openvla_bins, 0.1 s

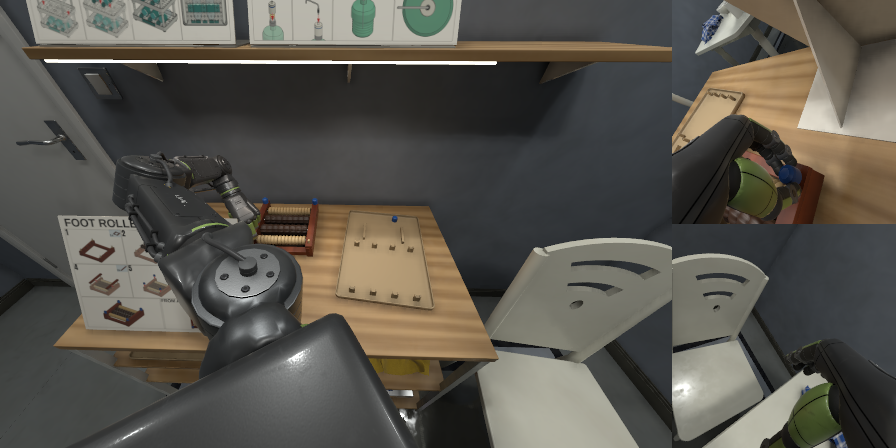R 471 195 112, 0 74 67, 88 -31 35, 96, tips 15 -12 123, 21 106 124, 4 106 125, -13 107 122, -28 104 102. L -290 39 732, 0 74 67, -70 -48 53, 14, tips 15 -31 124, 24 -61 125, 6 -59 125, -10 -42 56, -22 -41 51. Base. Head 62 42. Camera 601, 0 -74 -67

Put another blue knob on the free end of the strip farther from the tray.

128 128 128 128 128 128 255 128 128 128 128 128 128 128 128 128 128 128 128 128 128 128 128 129 129 128 128 128 0 128 128 128 128 128 128 128 128 128 128 128 128 128 128 128 128 128 128 128 128
